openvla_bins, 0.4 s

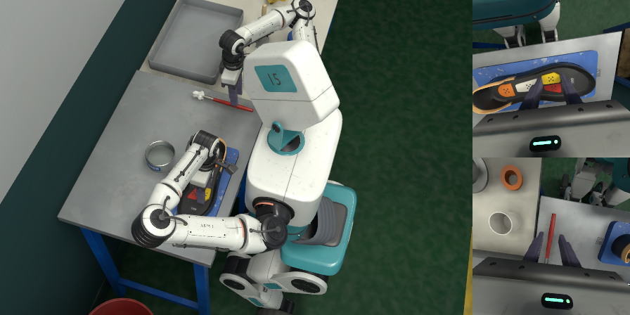R 1 -206 1847, 5 54 84, -29 81 -50, 40. L -100 108 1675, -6 56 83, -30 78 -55, 46. Base. Camera 1530, 3 -52 -85

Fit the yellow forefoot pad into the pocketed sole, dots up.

128 128 128 128 128 128 79 129 130 129 142 118 136 66 128 128 128
